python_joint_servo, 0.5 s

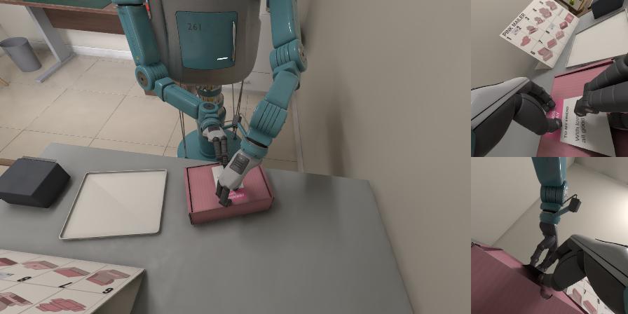R joints 21 -1 -46 79 90 42 -77, 575 14 834, 84 12 -53, 54 -4 84, 9, tips 15 29 124, 16 62 125, 6 44 66. L joints 65 2 -44 48 47 -58 -18, 653 20 825, 1 -1 -100, -71 70 -1, 26, tips 16 -26 124, 21 -66 125, 4 -67 125. Torso joints 274. Base. Camera 942 -35 1333, -62 13 -77, 14 99 5
right.servo_j([0.371, -0.016, -0.804, 1.385, 1.565, 0.728, -1.345])
right.gripper.move(0.009)
right.move_thumb(0.015, 0.029, 0.124)
right.move_index(0.016, 0.062, 0.125)
right.move_middle(0.006, 0.044, 0.066)
left.servo_j([1.138, 0.027, -0.760, 0.837, 0.814, -1.010, -0.313])
left.gripper.move(0.026)
left.move_thumb(0.016, -0.026, 0.124)
left.move_index(0.021, -0.066, 0.125)
left.move_middle(0.004, -0.067, 0.125)
torso.move(0.274)
base.move(0.000, 0.000, 0.000)

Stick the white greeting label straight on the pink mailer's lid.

right.servo_j([0.364, -0.015, -0.804, 1.396, 1.569, 0.727, -1.353])
right.gripper.move(0.016)
right.move_thumb(0.015, 0.023, 0.124)
right.move_index(0.015, 0.064, 0.125)
right.move_middle(0.006, 0.044, 0.073)
left.servo_j([1.134, 0.023, -0.763, 0.819, 0.814, -1.004, -0.321])
left.gripper.move(0.027)
left.move_thumb(0.016, -0.027, 0.124)
left.move_index(0.021, -0.071, 0.126)
left.move_middle(0.004, -0.069, 0.127)
